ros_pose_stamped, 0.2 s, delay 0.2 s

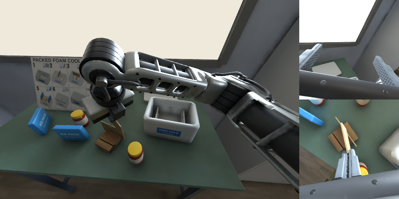R 330 144 182, 24 25 -94, 73 -69 0, 2. L 410 139 498, 79 -60 -15, -58 -80 14, 110. Base. Camera 125 7 438, 77 6 -64, 8 -100 0
right_pose: {position: {x: 0.3295, y: 0.1439, z: 0.1818}, orientation: {x: -0.904, y: -0.389, z: -0.160, w: 0.070}}
right_gripper: {position: 0.0022}
left_pose: {position: {x: 0.4103, y: 0.1386, z: 0.4982}, orientation: {x: 0.733, y: -0.190, z: 0.603, w: 0.251}}
left_gripper: {position: 0.1100}
base: {forward: 0.0000, left: 0.0000, turn_left: 0.000}

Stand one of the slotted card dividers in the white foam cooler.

right_pose: {position: {x: 0.3506, y: 0.0734, z: 0.2209}, orientation: {x: -0.954, y: -0.247, z: -0.166, w: 0.043}}
right_gripper: {position: 0.0001}
left_pose: {position: {x: 0.4103, y: 0.1385, z: 0.4982}, orientation: {x: 0.733, y: -0.190, z: 0.602, w: 0.251}}
base: {forward: -0.0002, left: 0.0000, turn_left: 0.000}
